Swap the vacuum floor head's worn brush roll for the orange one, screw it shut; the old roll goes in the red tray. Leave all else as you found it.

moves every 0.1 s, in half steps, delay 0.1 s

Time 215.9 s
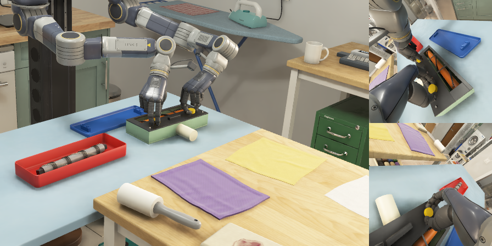C523 R488682678500600500475500403018t512529624i524561625m507563625r490543555l478542551e417631693 L517682706500600500580500560018t516470624i524437625m506439625r490457556l478458551e508639788

hold
hold
Lt493488496m500505498
hold
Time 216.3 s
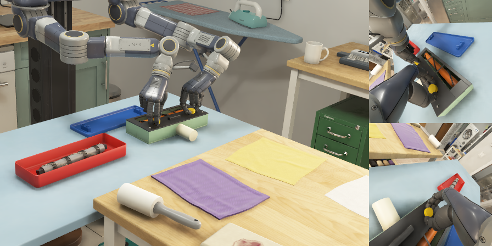C523 R488682678500600500468500405018t512529624i524561625m507563625r490543555l478542551e419630694 L517682706500600500585500553017t517471624i524437625m506439625r490457556l478458551e507638785

hold
R500498500498512499500 L498498503500510500500
R500498500498524499500 L498498503500518500500
R497498501500530500500 L496498502501522498500
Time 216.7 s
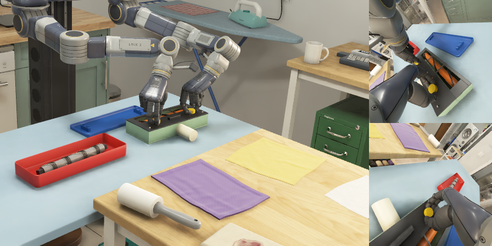C523 R488682678500600500465500406018t512529624i524561625m507563625r490543555l478542551e419630695 L517682706500600500586500551017t517470624i524437625m506439625r490457556l478458551e506637784

R497500501501532498500 L496498502501524498500
R497500501500522500500m499493497 L495498504500518500500
hold
hold
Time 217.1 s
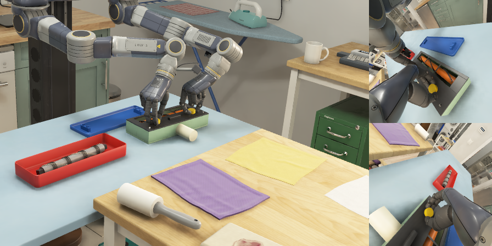C523 R488682678500600500448500415018t511529624i524561625m507563625r490543555l478542551e424631699 L517682706500600500592500538017t517470624i524437625m505439625r490457556l478458551e500632775

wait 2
Rt506507499i499498500m500496499 Lt496494498i499504499m501502499
R498498499t500501500i500501500m500499500 Lt500499500i500500501m500501500
Rt500499500i500502500m500502500 L494496506t500501500i500498500m500498500
Rt501498500i500503500m500503500 Lt500503500i500497500m500497500
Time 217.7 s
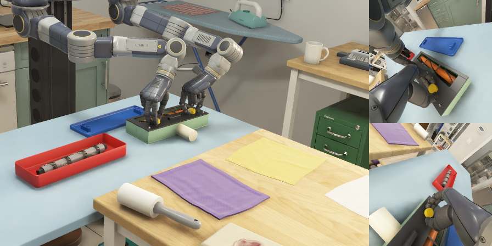C523 R488682678500600500448500415020t509528624i524561625m506564625r490543555l478542551e424631699 L517682706500600500593500538019t518472624i524436626m505439625r490457556l478458551e499632774

Rt502497500i500504500m500504500 L494498506t499504500i500496499m500496500
Rt503493500i500509500m500508500r500499502l500499501 Lt499508500i500493500m500490500r500501502l500501501
Rt504486500i500514501m500513500r500498506l501497503 Lt498512500i500487500m500484500r500500504l500500503
Rt504490500i500513501r500499505l500499504 Lr500501505l500501504
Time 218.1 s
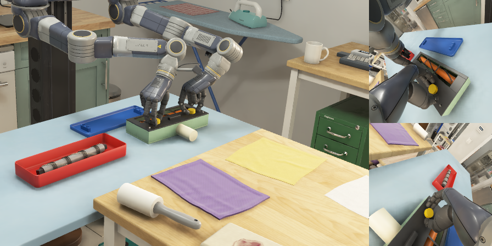C523 R488682678500600500447500415032t511522624i524568625m506570625r490542556l478541551e424631699 L517682706500600500593500537032t517477624i524430626m505431625r490457557l478459552e499632774

Rr500499503l500499503 Lm501492500r500501503l501503504
Ri500504500m500503500r500499505l501499505 Lr500503504l501502505
Lr500502504
Rr500500504l501499504
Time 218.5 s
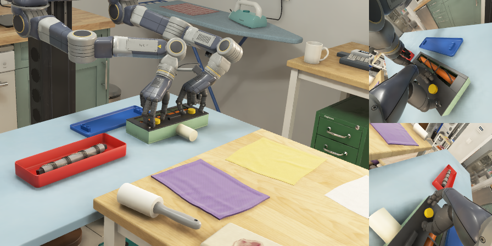C523 R488682678500600500447500415050t514514624i524579626m506579625r490540563l479539557e424631699 L517682706500600500593500537050t515486624i524420626m506421625r490460562l478461557e499632774

Lr500500502l501500502
R496496502r500500501 L495496504r500500502
R496484502 L494482506
R496466502 L495462508
R492458502501496498500 L496452514498494499500
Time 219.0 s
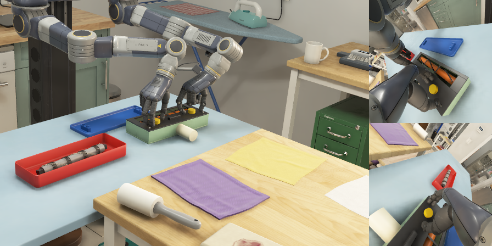C523 R488681678500600500447500415051t515514624i524580626m506580625r490540566l479539559e424630699 L517680706500600501593500537050t515486624i524420626m506421625r490460566l479461560e500631775

R485462502501488498500 L495458523498484499500e546508558
R479468503500482500500 L492466531500478500500
R473466504500476500500 L491462540500472500500
R463464505500468500500e447470460 L491454548500462500500
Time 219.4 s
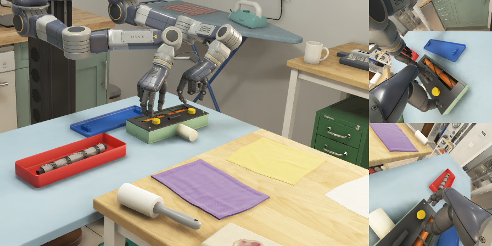C523 R485673678500600500454500411051t515514624i524580626m506580625r490540566l479539559e420627695 L516672710501600500589499546050t515486624i524420626m506421625r490460566l479461560e508632786

R456460505500462500500e435450457 L489448555500456500500
R449454506500456500500e424436459 L486444560499452502500
R446452506500452500500e415428465 L487446558499454502500
R446456506500454500500e417440474 L489458547499464502500
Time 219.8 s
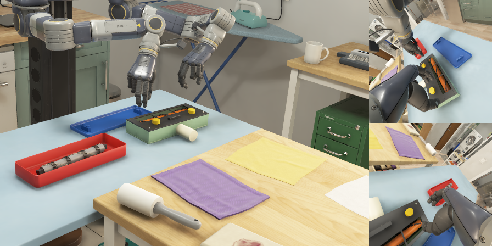C523 R477664679500600500481500402051t515514624i524580626m506580625r490540566l479539559e406617686 L515661721501600500570499572050t515486624i524420626m506421625r490460566l479461560e517636807

R452460505500460500500e427464480 L492470531500476500500
R465468504502468501500e443482485 L496486514502488501500
R477480502502478501500e465492492 L498496503
R489490502500490500500e483496496
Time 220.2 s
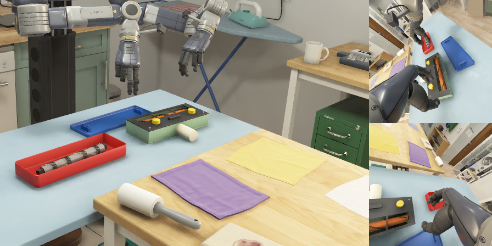C523 R467656681500600500511500401051t515514624i524580626m506580625r490540566l479539559e390607681 L514654729501600500554500584050t515486624i524420626m506421625r490460566l479461560e519636817

R496496502
hold
hold
hold
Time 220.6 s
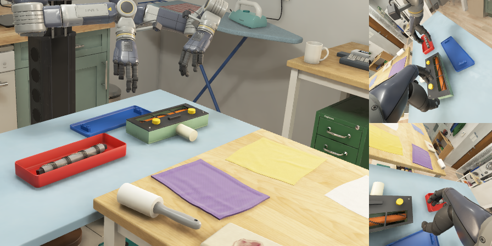C523 R466654681500600500516500401051t515514624i524580626m506580625r490540566l479539559e387607681 L514654728500600500554500584050t515486624i524420626m506421625r490460566l479461560e519636817

hold
hold
hold
hold
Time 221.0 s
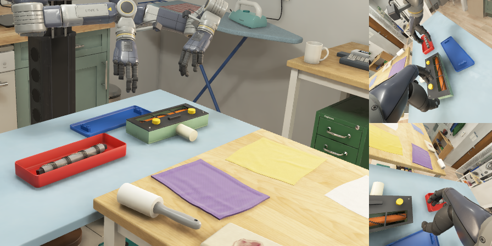C523 R466655681500600500515500401051t515514624i524580626m506580625r490540566l479539559e387607681 L514654728500600500554500584050t515486624i524420626m506421625r490460566l479461560e519636817

hold
hold
hold
hold
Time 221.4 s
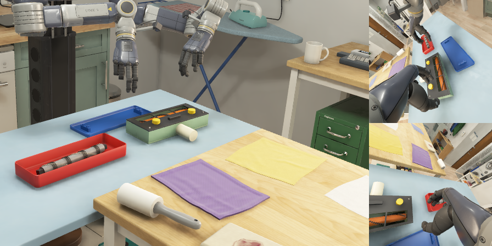C523 R466655681500600500515500401051t515514624i524580626m506580625r490540566l479539559e387607681 L514654728500600500554500584050t515486624i524420626m506421625r490460566l479461560e519636817

done
